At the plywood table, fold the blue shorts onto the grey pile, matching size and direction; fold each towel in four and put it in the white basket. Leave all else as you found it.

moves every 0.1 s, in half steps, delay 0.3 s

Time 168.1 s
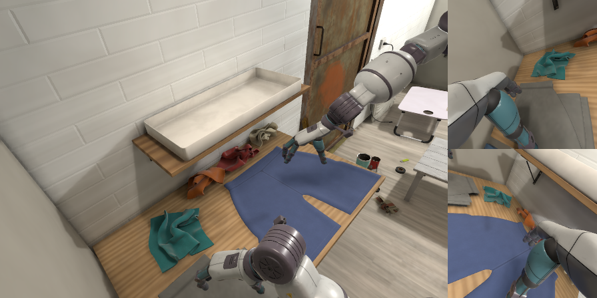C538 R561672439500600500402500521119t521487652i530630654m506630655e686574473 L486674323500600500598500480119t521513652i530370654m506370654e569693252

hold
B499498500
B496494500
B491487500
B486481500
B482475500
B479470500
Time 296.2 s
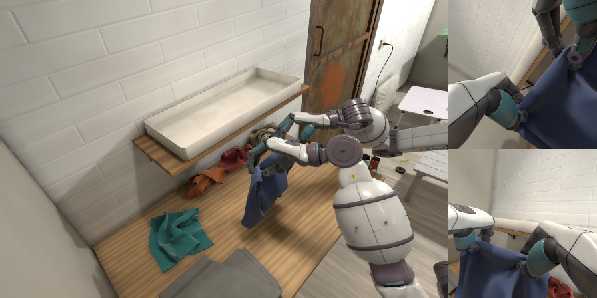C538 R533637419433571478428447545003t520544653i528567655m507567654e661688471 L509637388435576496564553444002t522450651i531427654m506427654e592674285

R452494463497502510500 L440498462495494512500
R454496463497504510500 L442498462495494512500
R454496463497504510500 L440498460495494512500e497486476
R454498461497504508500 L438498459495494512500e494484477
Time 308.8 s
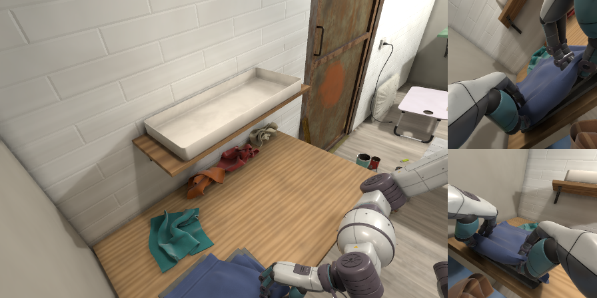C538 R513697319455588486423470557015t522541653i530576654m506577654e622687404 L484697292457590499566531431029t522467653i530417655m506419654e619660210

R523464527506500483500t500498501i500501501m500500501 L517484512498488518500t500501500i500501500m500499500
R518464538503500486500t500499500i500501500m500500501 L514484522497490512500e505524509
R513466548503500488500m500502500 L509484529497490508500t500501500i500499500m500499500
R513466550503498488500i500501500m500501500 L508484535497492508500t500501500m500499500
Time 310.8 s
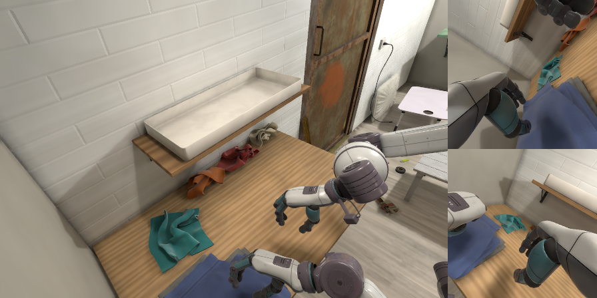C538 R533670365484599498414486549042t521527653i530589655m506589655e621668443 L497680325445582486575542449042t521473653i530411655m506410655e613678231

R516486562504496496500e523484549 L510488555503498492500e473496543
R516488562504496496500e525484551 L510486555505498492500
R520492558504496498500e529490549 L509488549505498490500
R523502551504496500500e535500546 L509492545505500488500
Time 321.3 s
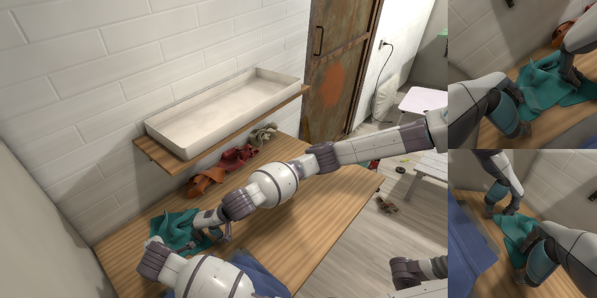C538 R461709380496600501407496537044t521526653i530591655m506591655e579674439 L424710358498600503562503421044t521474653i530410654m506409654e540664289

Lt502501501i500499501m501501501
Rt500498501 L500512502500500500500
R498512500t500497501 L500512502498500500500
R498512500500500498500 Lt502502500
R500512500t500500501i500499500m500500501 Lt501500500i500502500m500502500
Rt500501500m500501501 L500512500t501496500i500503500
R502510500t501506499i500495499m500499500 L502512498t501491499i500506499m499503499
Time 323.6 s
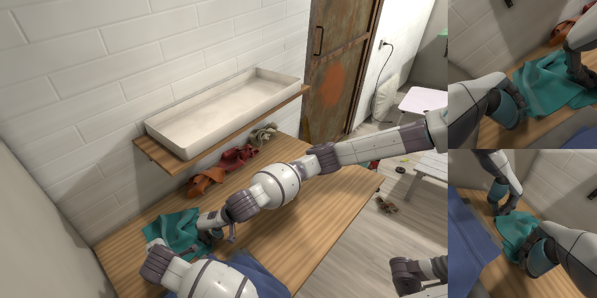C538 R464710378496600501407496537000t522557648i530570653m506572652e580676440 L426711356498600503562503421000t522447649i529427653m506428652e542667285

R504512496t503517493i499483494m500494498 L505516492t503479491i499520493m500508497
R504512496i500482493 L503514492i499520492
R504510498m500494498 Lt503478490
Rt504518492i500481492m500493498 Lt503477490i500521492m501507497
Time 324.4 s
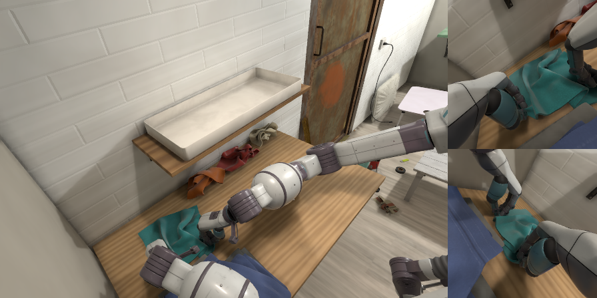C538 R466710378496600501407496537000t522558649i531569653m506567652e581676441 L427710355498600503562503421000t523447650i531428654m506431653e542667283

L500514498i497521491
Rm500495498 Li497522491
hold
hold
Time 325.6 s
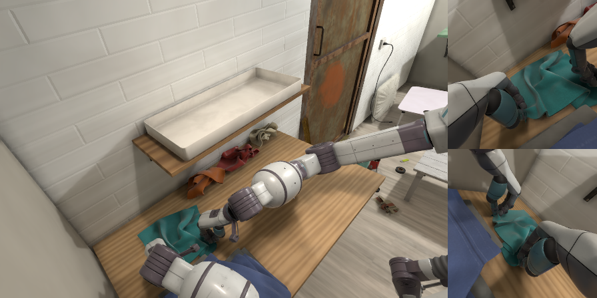C538 R466706378496600502407495537000t521558649i529569654m506565652e580676441 L427707355497600503563504423000t522447651i528428655m506433652e543668282

R502488502 L500488500t502474488i498523490m501507497
hold
Rm500495498 L500500500
hold
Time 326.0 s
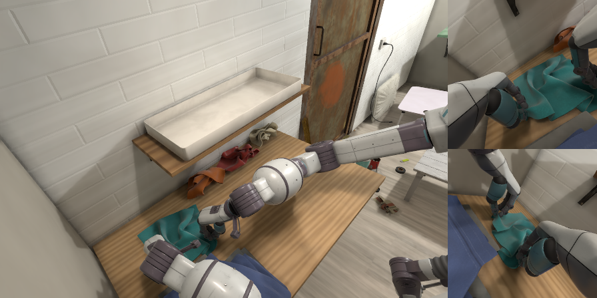C538 R467702379494600503407493537000t522558649i531568654m506565652e580674442 L427703355496600504565506424000t524447651i532429655m505434652e543667280

hold
hold
hold
R500500500
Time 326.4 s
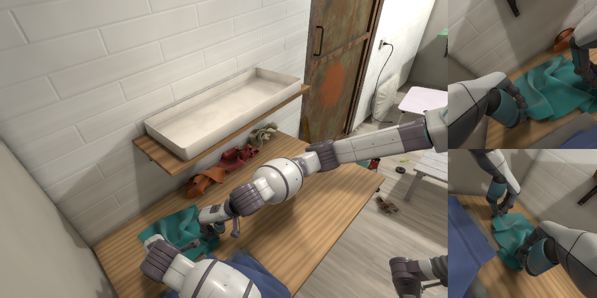C538 R467702379494600503407494537000t521559649i532568654m506563651e580674442 L427702355496600504565506424000t523447651i530428655m506435652e543667280

hold
R500500500500502500500t503518492i497481492m500499499
R498500504498508498500t501505498i498490496m500504501
R497502506498514496500t500492503i499499499m500508503
R495504506498518496500t500482504i500506500m500512503
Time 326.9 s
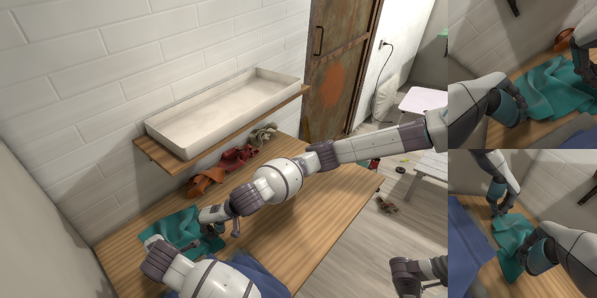C538 R467701379494600503407494537000t522559649i532568654m506562651e580674442 L427702355496600504565506424000t523447651i530428655m506435652e543667280

R498508504498516498500t500487504i500503500m500507503
R498514502498512498500t500489502i500506500m500506501e495500489
R498518502500510498500i500502500m500502500e497500494
R498518502t500494500i500505500m500505500
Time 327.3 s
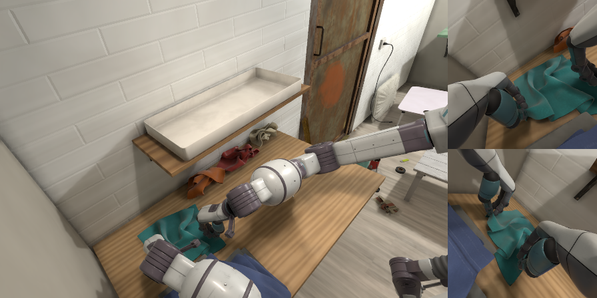C538 R466702380497600502411496546003t521548652i530571654m506572654e579674440 L427702355496600504565506424000t523447651i530428655m506435652e543667280

R500518500500504500500t500492500i500507500m500507500
R500516500t500490500i500510500m500510500
R500512500t500489500i500511500m500511500
Rt500490500i500510500m500510500
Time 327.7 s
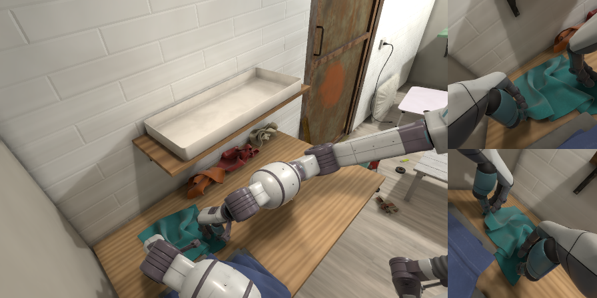C538 R466705380498600502414497551016t521540653i530576654m506576654e578675438 L427703355496600504565506424000t523447651i530428655m506435652e543668280

hold
hold
hold
R500502500
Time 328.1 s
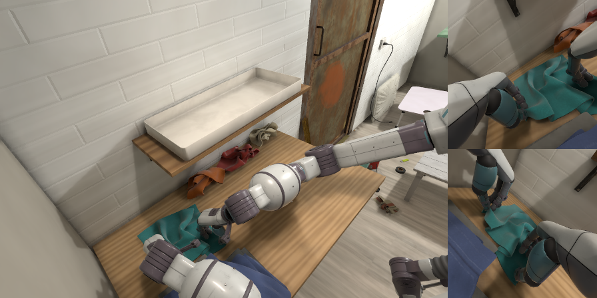C538 R466707380498600501415497552041t521527653i530589654m506589654e579676438 L427702355496600504565506424000t523447651i530428655m506435652e543667280

R500506500
R500508500
R500508500
R500508500
R500508500t501499500
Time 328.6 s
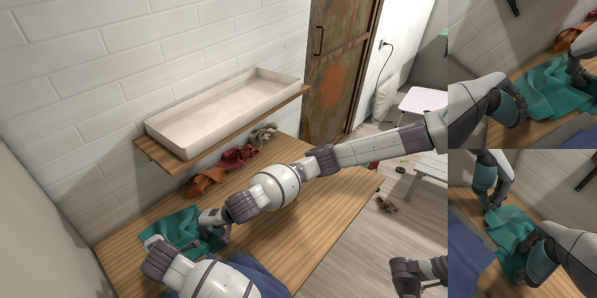C538 R466708380498600501415497552045t521525653i530591654m506591654e579676438 L427702355496600504565506424000t523447651i530428655m506435652e543667280

R500508500
hold
R500508500m500501500
hold
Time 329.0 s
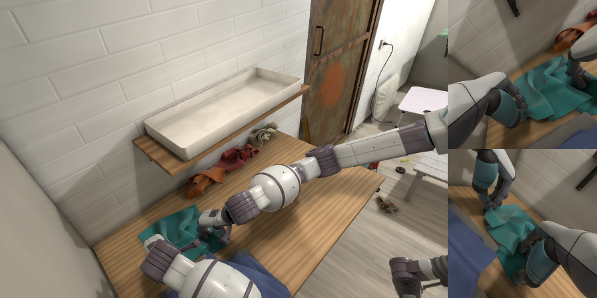C538 R466709380498600501415497552045t521525653i530591654m506591654e579676437 L427702355496600504565506424000t523447651i530428655m506435652e543667280

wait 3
R500510500t502498501i500501501m499501501
hold
R500508500
Rt501501500i500498500m500498500
R498508500t501507499i500494499m501497499
Rt502516497i500488498m501494499
R498508502t503526494i500483496m501491498
R498508502t503530491i500481495m500489497
R498506502t502521494i500486496m500491498
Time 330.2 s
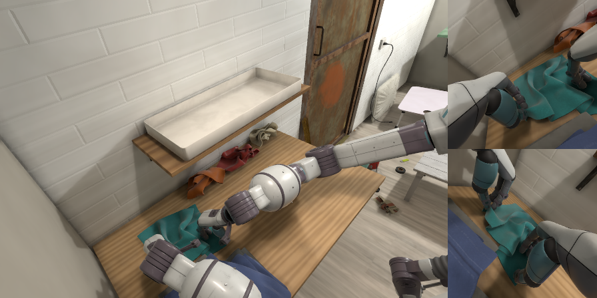C538 R466709380498600501415498552041t521528653i530588655m506590654e579677437 L427702355496600504565506424000t523447651i530428655m506435652e543667280

R498504502m500493499
R498504502t500505499i499494499
R498506502m500496500
Rt499502500i500494499
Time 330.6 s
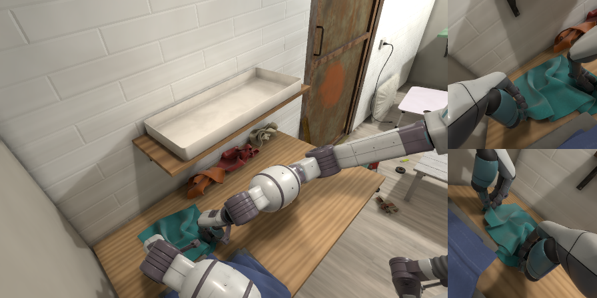C538 R465710381498600501415497552003t524552648i530573651m506579652e579677437 L427702355496600504565506424000t523447651i530428655m506435652e543667280

R498508502t500504500i500493499
Rt500503500i500494499m500498500
R498508502t500510497i500490497m500495500
hold
R498510502t501518493i499485495m500493498
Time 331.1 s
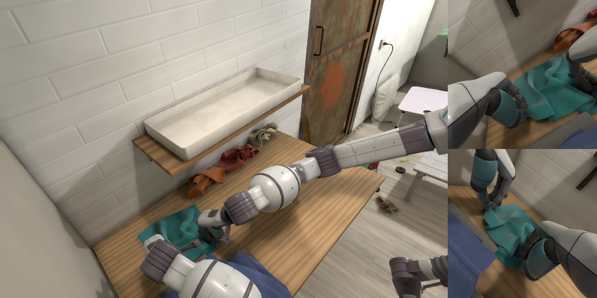C538 R465710381497600501415497552001t523551649i530572652m506575652e579677437 L427702355496600504565506424000t523447651i530428655m506435652e543667280

R498510502m500494498
R498508502t502521492i499483494m500493498
R496508504502500500500t502522491i500482493
R496510504t503523490i500481492m500495498
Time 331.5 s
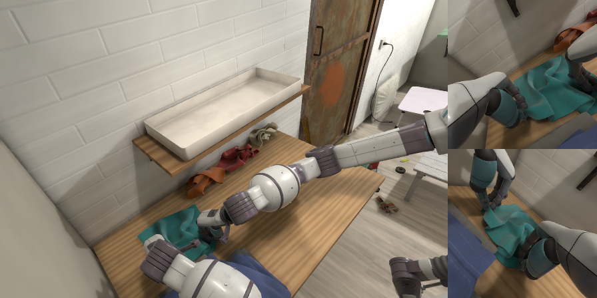C538 R465710381497600501415497552000t523552650i530570653m506571652e579676437 L427702355496600504565506424000t523447651i530428655m506435652e543667280

Rt503523490i500481492m501494498
R498510504i499481492
Rt503523489
R498508502t503524489i499481492m500495498
Ri500480492
R500510502m500495498
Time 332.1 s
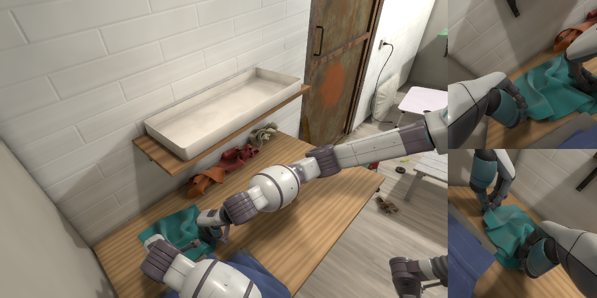C538 R464710381497600502415496552000t523553650i530569653m506567651e579676437 L427702355496600504565506424000t523447651i530428655m506435652e543667280

R500510502t503524489
Rm500494498
hold
Ri500481492
Rt503522490
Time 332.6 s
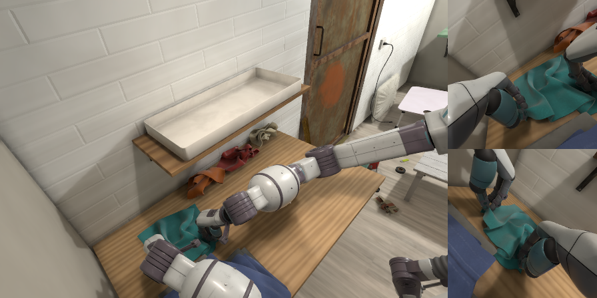C538 R464709381497600502415496552000t522555650i529568654m506566652e579676437 L427702355496600504565506424000t523447651i530428655m506435652e543667280

Rm501494497
R500510502
Rm500493497
Rm500493497
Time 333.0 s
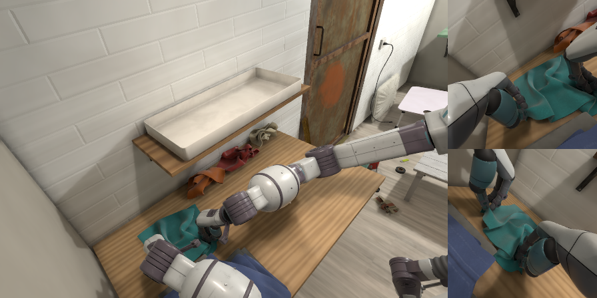C538 R464709381497600502415496552000t523557650i534566654m506566652e579676437 L427702355496600504565506424000t523447651i530428655m506435652e543667280

R500506502
R500496502t502523490
R502488502
R502480502
R502476502t504521490i494481492m500493497
R502474500
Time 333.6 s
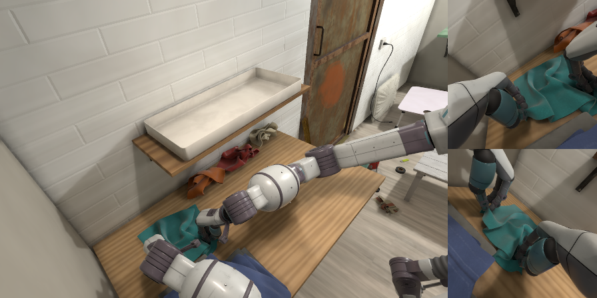C538 R464709381497600502415496552000t522558650i535566654m506565652e579676437 L427702355496600504565506424000t523447651i530428655m506435652e543668280

R502480500i496479491
Rt506522489i501476489
R500498500
hold
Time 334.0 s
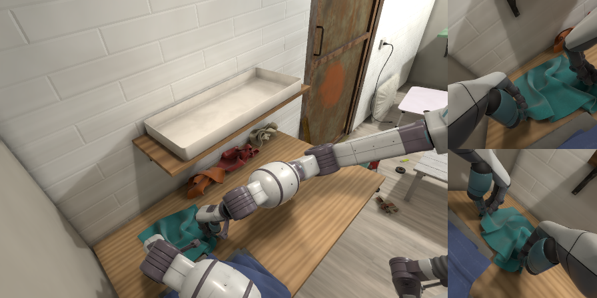C538 R465704382497600502415496552000t518559650i527568655m505564652e578675438 L427702355496600504565506424000t523447651i530428655m506435652e543667280

Rm501493497
Ri499478490
hold
Ri498478490
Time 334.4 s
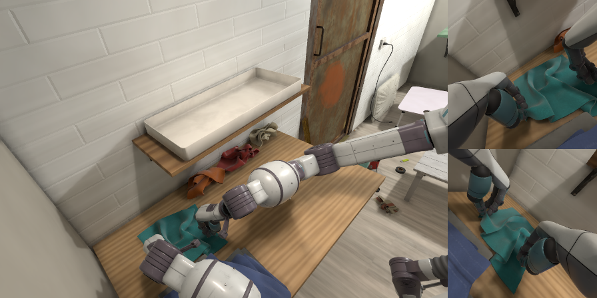C538 R465703382497600502415496552000t519560649i530567655m505564652e578674438 L427702355496600504565506424000t523447651i530428655m506435652e543667280

R500500502498502500500t505520491i496480491m501494497
R502500502498502498500t503507497i496490495m501501499
R504500504t501494502i495500499m500503501
R504500504498500498500t501481504i495512502m500508501
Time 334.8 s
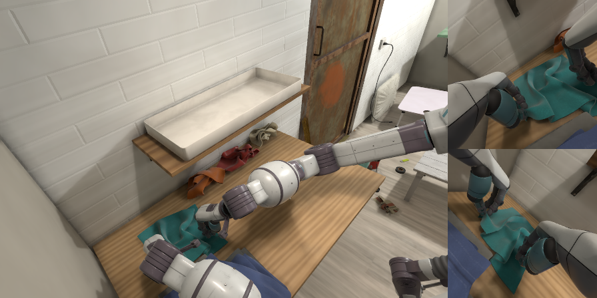C538 R465703382497600502415496552000t520560649i533565654m505563653e578674438 L427702355496600504565506424000t523447651i530428655m506435652e543667280

R503502506t503485504i499506501m500503501
R503508506498500498500t503482505i499508501m500506501
R504514504t503490503m501503501
R502518504t500493501i499506500m501506500
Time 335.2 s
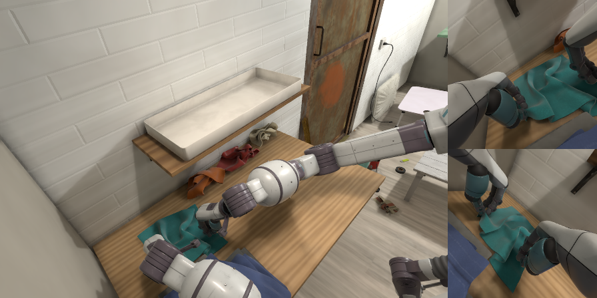C538 R465703383499600501415498553000t518560648i531565653m505568653e578674438 L427702355496600504565506424000t523447651i530428655m506435652e543667280

R502516502t500492500i500508500m501507500
R500514502t500490500i500510500m500510500
R500512500t500488500i500511500m500511500e500498502
Rt500488500i500511500m500511500
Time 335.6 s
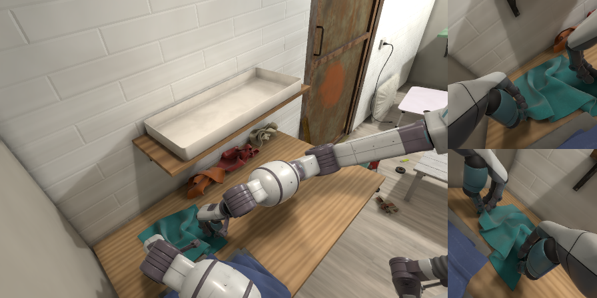C538 R466706383499600500415499553011t521543653i530574654m506574654e579676438 L427702355496600504565506424000t523447651i530428655m506435652e543667280

Rt500488500i500511500m500511500
Rt500489500i500511500m500511500
Rt500491500i500509500m500509500
hold
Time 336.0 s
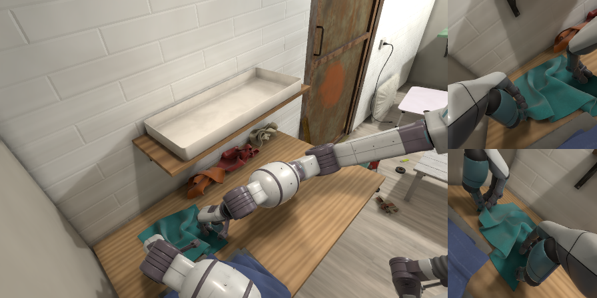C538 R466708384499600500415499553038t521529653i530587654m506588654e579676439 L427702355496600504565506424000t523447651i530428655m506435652e543667280

hold
hold
hold
R500502500
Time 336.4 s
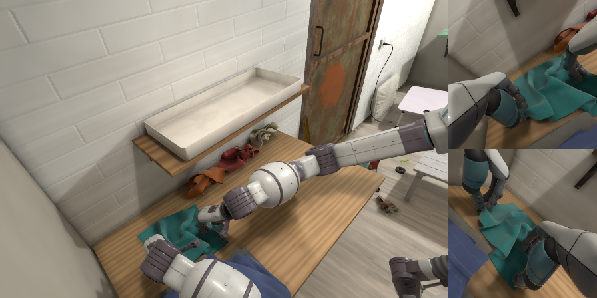C538 R466708383499600500415499553059t521519653i530598654m506598654e579676439 L427702355496600504565506424000t523447651i530428655m506435652e543667280

R500506500
R500510500
R500512500
R500512500
R500514500
R500514500i500501501
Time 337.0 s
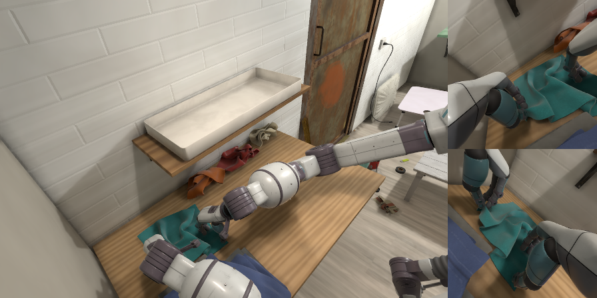C538 R466709384499600500415499553059t521518653i530598654m506598654e580676439 L427702355496600504565506424000t523447651i530428655m506435652e543667280

hold
Rt501499501
R500514500500500498500
Rm500501501
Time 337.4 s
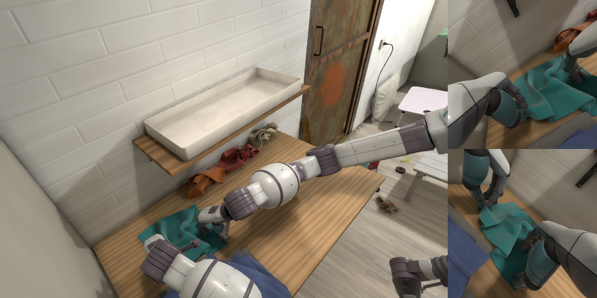C538 R466709383499600500415499553059t521518653i530598655m506598654e580677439 L427702355496600504565506424000t523447651i530428655m506435652e543667280

hold
Rt502499500
Rt502498500i500502500
hold
Rt502498500
hold
R500514500
hold
Rt501500500i500499500m500500501
R500512500t501506500i500496500m500498500
Rt501512499i500492499m500496499
Rt501514498i500491499m500495499
Rt501518497i500489498m500493499
Rt501511498i500492499
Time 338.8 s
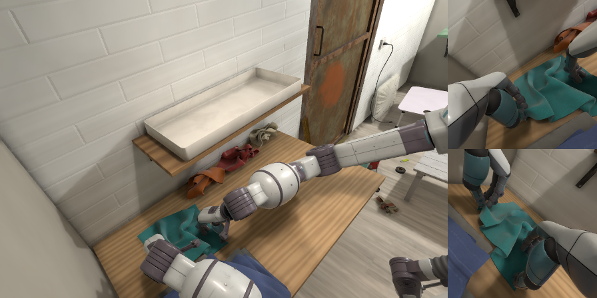C538 R466709383499600500415499553059t521518653i530597655m506598655e580676438 L427702355496600504565506424000t523447651i530428655m506435652e543667280

R500512500t500504500i500495500m500496500
R502512500t499498501
Rm500498500
Rt499495502i500501501m500499501
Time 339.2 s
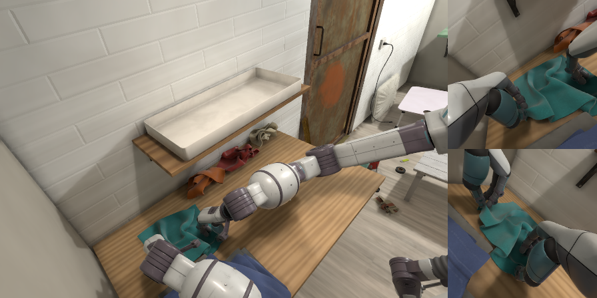C538 R466709383499600500415499553033t522535651i530587653m506591653e580677438 L427702355496600504565506424000t523447651i530428655m506435652e543667280

Rt499493502i500502501
R502514500t499492502i500503501
Rt500495501i500501501m500499501
Rt500499500i500499500m500500501
R500514500t500504500i500497500m500499500
hold
Rt500507499i500495499m500498499
Rt501511497i500492498m500496499
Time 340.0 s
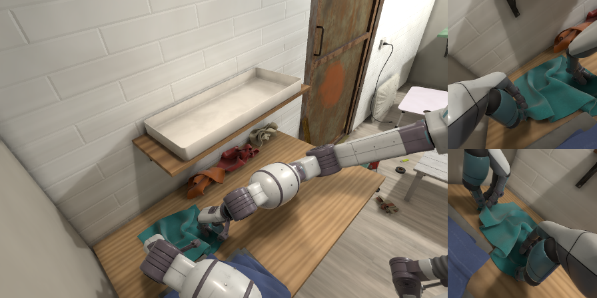C538 R466709383499600500415499553035t522532653i530586655m506589654e580677438 L427702355496600504565506424000t523447651i530428655m506435652e543667280

R502512500t501515496i500489497m500494499
Rt502516496i500489497m500494499
R502512500t502518494i500487496m500493498
Rt501513496m500494499
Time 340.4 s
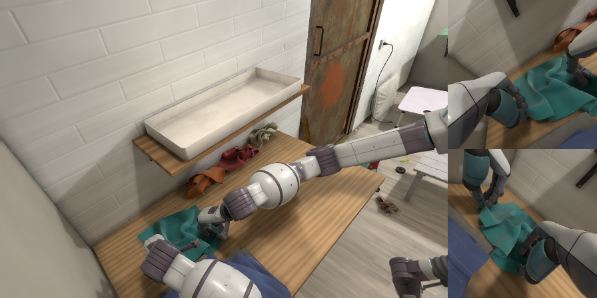C538 R466709383499600500415499553023t522540651i530581653m506586653e580677438 L427702355496600504565506424000t523447651i530428655m506435652e543667280

Rt501508498i500492499
R500512500t500505499i500494500m500498501
Rt500501500i500496500
R502514498t499498501i500498500m500500501
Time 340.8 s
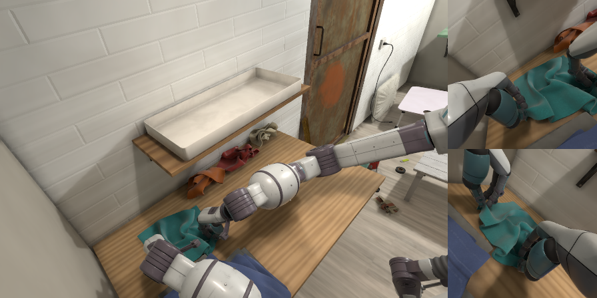C538 R466710384499600500415499553006t523551649i530575652m506580652e580677438 L427702355496600504565506424000t523447651i530428655m506435652e543667280

Rm500500501
Rt499495502i500501501
Rt499490503i500505502m500501502
Rt499492502i500504501m500503501
R500514500t499499501i500501501m500501501
R500514500t500505499i500498499m500499500
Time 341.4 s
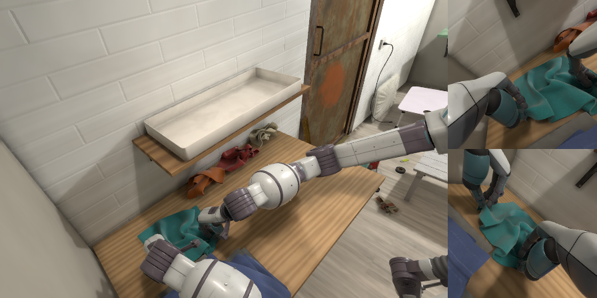C538 R466710384499600500415499553008t523548650i530574653m506579653e580677438 L427702355496600504565506424000t523447651i530428655m506435652e543667280

Rt501510497i500494498m500497499
R500514500500500500500t502517494i500490496m500495498
Rt503521492i500486495m500493498
Rt503524490i500484494m500492498
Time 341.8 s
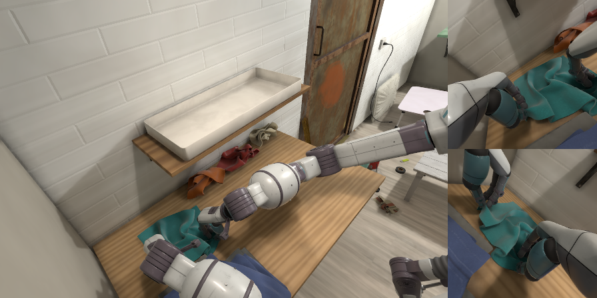C538 R466709383499600500415499553012t522544652i530575654m506579653e580677438 L428702355496600504565506424000t523447651i530428655m506435652e543667280

hold
Rt503523490i499483494
R500514500t503524490m500494498
hold
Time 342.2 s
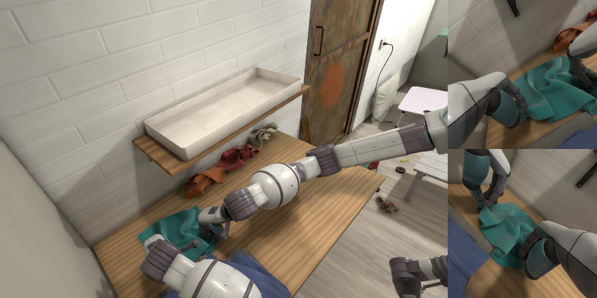C538 R466710384498600500415498553004t522550650i530573653m506576652e580677438 L427702355496600504565506424000t523447651i530428655m506435652e543667280

R502514500i499482494m501493498
Rt503525489
Ri500481493
Ri500481493m500492498
Rt503526489
Rm500492497
R502514500i500480493
Rt503527488i500480492
hold
Rm501492497
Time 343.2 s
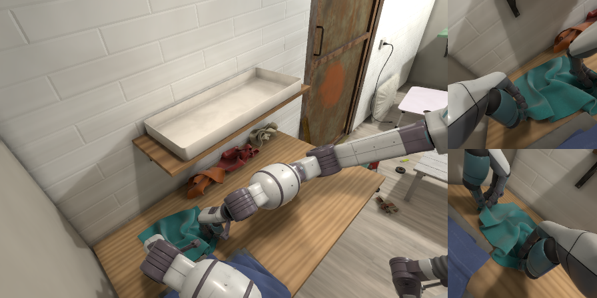C538 R466709383498600500415498553003t522550651i529573654m506574653e580677439 L427702355496600504565506424000t523447651i530428655m506435652e543667280

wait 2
R506494503502500500500 L502484500502498502500
R513474507504500504500 L504466500502496504500
R517458510503502506500t503528488 L508456501501496506500
R517450510503502506500 L510454503501498506500
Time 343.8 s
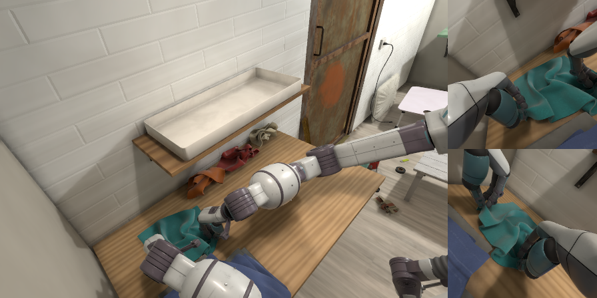C538 R466709384498600501415498553003t523550651i531572654m506574653e580677439 L427702355496600504565506424000t523447651i530428655m506435652e543667280

R515448510506500505500i498480492 L510456503501498506500
R515452512506500505500i498479492e498482522 L508456503503496506500
R515452512505502507500m500491496e498482522 L508458503503496506500
R517452512505502507500e500484520 L508458503501496506500
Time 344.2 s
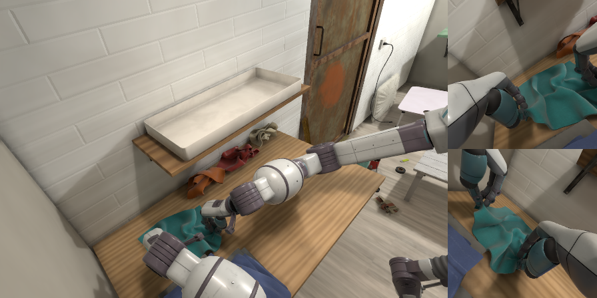C538 R469701386494600503416493554003t523550652i531573654m507574654e581676442 L429693355491599505566510426000t523447651i530428655m506435652e543667276

R524458517505500507500t504528487i500478491 L515462508501494508500
R529464527505500507500 L523468512501492510500
R535470532504500504500 L527474515501490512500
R535468532504500504500 L524472517501490512500
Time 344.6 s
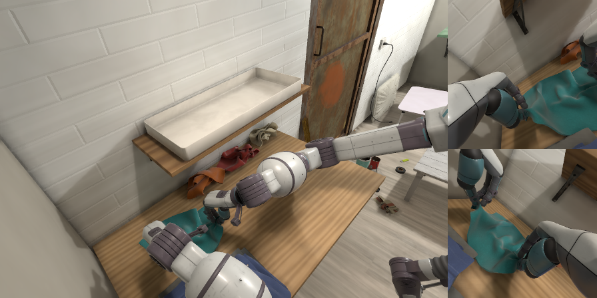C538 R472690388489599507417486554002t522550652i529573654m506574653e581673446 L430684356486599506568514428000t523447651i530428655m506435652e544667273

R535468530503498506500 L524476517499490512500
R535468532505498507500e520490542 L524474517499490512500
R535470532506500505500 L526474517501490512500e507508487
R533468532506500505500 L526476517501490512500
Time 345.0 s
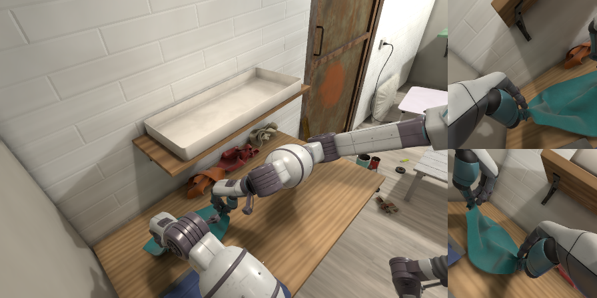C538 R479684395484598510417481553002t522551652i531573655m506574653e585673454 L435678359477597506571521433000t522447651i530428655m506434652e546670270

R533468530503500506500 L527476515501490512500
R535468530503500506500 L524474517501490512500
R535468532505500507500 L524472517499488512500
R535468532505500507500 L526474517499488512500
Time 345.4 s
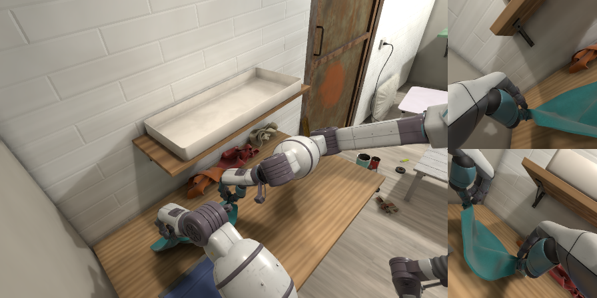C538 R486677401479597514418475551002t522551651i531573655m506574654e589671462 L440673362468595504574528439000t522447651i530428655m506434652e548672268

R533470532504500504500e522486537 L526476517499490512500
R535470532504498504500 L524476517501492512500
R535474530504500504500 L526480519501494508500
R535484532504500504500 L528486523
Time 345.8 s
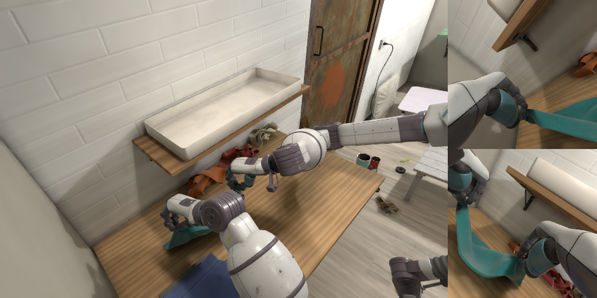C538 R493670408473595516419469550002t522551651i531573655m506574654e594670470 L445667366459591501576534445000t522447651i530428655m506434652e549675268

R535488532504500504500 L530488525500500502500
R535488532504500504500 L530488525500500502500
R535486532504500504500e532490536 L530490523502500502500
R535486532504500504500e532488536 L530488523502500502500
